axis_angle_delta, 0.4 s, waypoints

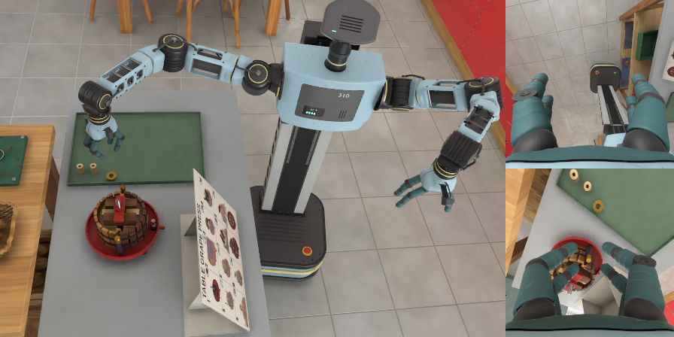R 295 -679 253, 1 0 -100, -70 71 0, 33, tips 18 -25 131, 19 25 131, -19 25 131, -19 -25 131. L 489 228 413, 0 0 -100, 0 -100 0, 112, tips 19 66 131, 19 -66 131, -19 -66 131, -19 66 131. Base. Camera 1238 -321 1453, -61 6 -79, -4 99 11

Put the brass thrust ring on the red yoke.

right position: -5.8 -2.4 -9.1; rotation: 0.01 0.00 1.00 14.4; gripper: 3.3; thumb: 0.0 0.1 0.0; index: 0.0 -0.1 0.0; middle: 0.0 0.0 0.0; ring: 0.0 0.0 0.0
left position: 0.0 0.0 0.0
base: 0.0 0.0 0.0
